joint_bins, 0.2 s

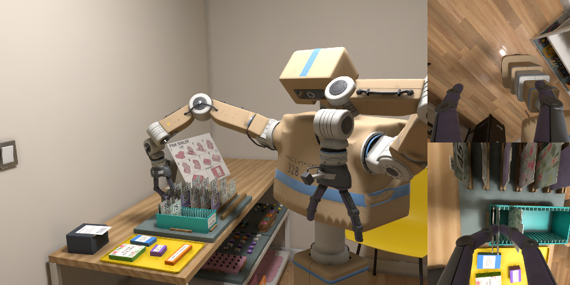R joints -51 135 3 69 -53 44 -24, 340 -607 140, -17 -4 -98, -62 78 8, 0, tips 0 -7 145, 0 7 146. L joints 144 46 -109 129 -83 40 -100, 287 291 295, 0 0 -100, 0 -100 0, 126, tips 0 75 146, 0 -74 147. Torso joints 480. Base. Camera 941 928 659, -47 -86 -18, -87 49 -5

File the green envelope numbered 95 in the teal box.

151 126 121 146 118 123 126 14 128 123 128 128 132 128 128 128 128 128 128 128 128 255 128 128 128 128 128 128 128 128 128 128
